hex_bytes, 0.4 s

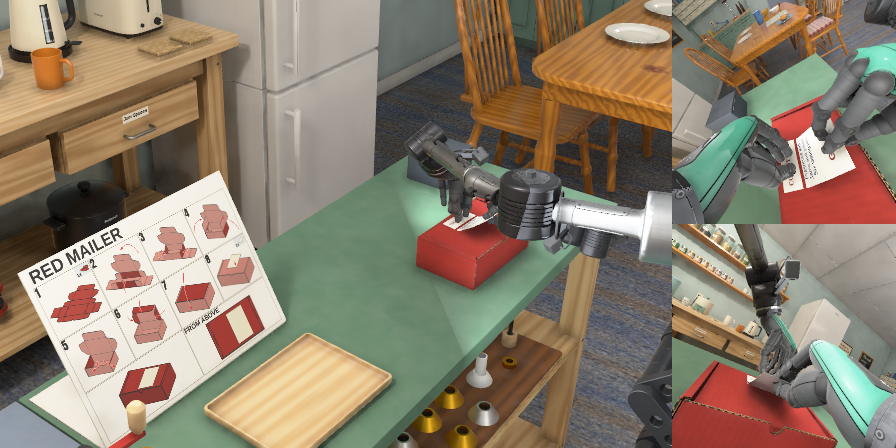R 321 876 1539, -62 62 49, -37 -78 51, 0, tips 16 41 125, 24 50 126, 7 53 125, -10 43 56, -22 41 51. L 267 898 1589, 12 99 -7, -50 0 -87, 8, tips 15 -34 125, 21 -58 125, 4 -57 124, -12 -59 122, -28 -61 109. Base. Camera 1805, 1 50 86, 100 -1 0

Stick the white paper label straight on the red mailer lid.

800800800800800800FFF8008008008008008008008008008008008008008008008007FF826800800800E187FB8088008008008007F97C782B800800800800800800800800800
